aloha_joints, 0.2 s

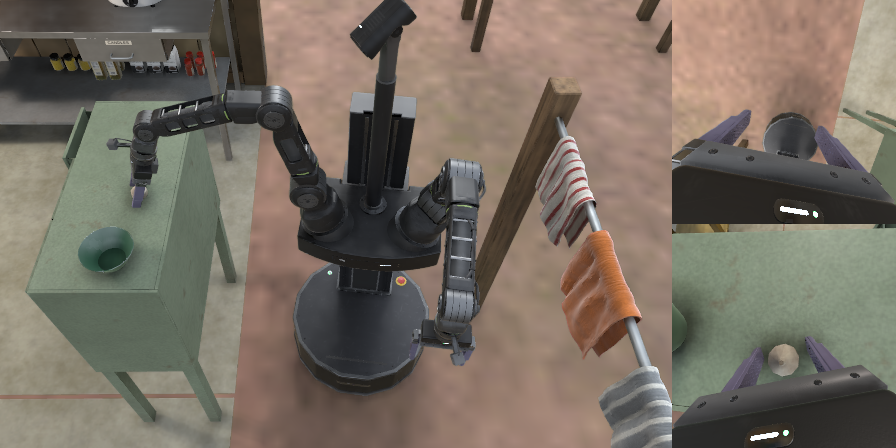R joints 82 -12 3 96 2 55 -15, 163 -696 1148, 15 -34 -93, -91 -41 0, 72. L joints -37 29 -40 77 -2 81 1, 549 198 1129, 0 0 -100, 0 -100 0, 110. Torso joints 589. Camera 1128 2 2424, -59 -6 -81, -13 99 1
[-0.653, 0.502, -0.697, 1.336, -0.037, 1.413, 0.025, 1.00, 1.423, -0.204, 0.049, 1.674, 0.039, 0.955, -0.257, 0.65, 0.589]

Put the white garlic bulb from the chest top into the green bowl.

[-0.654, 0.502, -0.697, 1.334, -0.037, 1.414, 0.026, 1.00, 1.421, -0.201, 0.049, 1.684, 0.039, 0.942, -0.256, 0.65, 0.589]
